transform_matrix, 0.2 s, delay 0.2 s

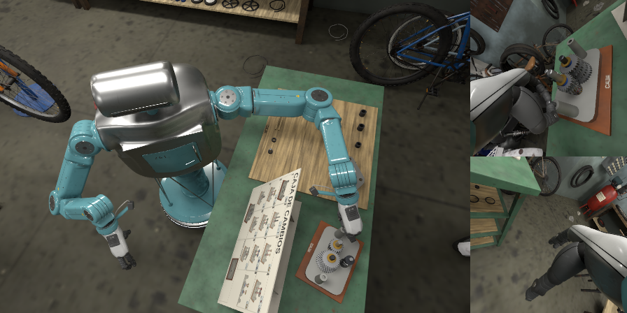R 425 -226 17, -10 0 -100, 100 0 -10, 96, tips 15 -12 123, 21 106 124, 4 106 125. L 590 499 104, 5 14 -99, -100 -2 -5, 0, tips 18 -35 106, 19 -55 108, 6 -44 65. Base. Camera 741 138 1026, -49 8 -87, 26 96 -6
right matrix: 0.000 0.995 -0.097 0.425 1.000 0.000 0.000 -0.226 0.000 -0.097 -0.995 0.017; gripper: 0.096; thumb: 0.015 -0.012 0.123; index: 0.021 0.106 0.124; middle: 0.004 0.106 0.125
left matrix: 0.023 -0.999 0.050 0.590 -0.990 -0.016 0.138 0.499 -0.137 -0.052 -0.989 0.104; gripper: 0.000; thumb: 0.018 -0.035 0.106; index: 0.019 -0.055 0.108; middle: 0.006 -0.044 0.065
base: 0.000 0.000 0.000

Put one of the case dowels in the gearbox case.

right matrix: 0.000 0.995 -0.095 0.425 1.000 0.000 0.001 -0.226 0.001 -0.095 -0.995 0.017
left matrix: 0.023 -0.999 0.050 0.590 -0.990 -0.015 0.138 0.499 -0.137 -0.053 -0.989 0.100; thumb: 0.019 -0.038 0.105; index: 0.019 -0.051 0.105; middle: 0.006 -0.045 0.064
